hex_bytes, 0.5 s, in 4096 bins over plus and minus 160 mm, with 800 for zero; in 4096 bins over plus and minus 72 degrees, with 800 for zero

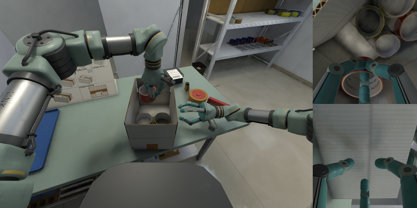R 121 449 379, -100 0 1, 1 -87 50, 44, tips 0 -30 147, 26 15 146, -26 15 147. L -15 385 429, -2 100 4, -17 4 -98, 0, tips 0 8 144, 7 -1 143, -8 -5 145. Base. Head 0 46. Camera 551, 0 72 69, 100 0 0

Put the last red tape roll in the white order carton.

800800800800800800B038008008008008008008008008007DB7FEBF3800800800E4C80080080080D7F580E7F480080D800800800800800
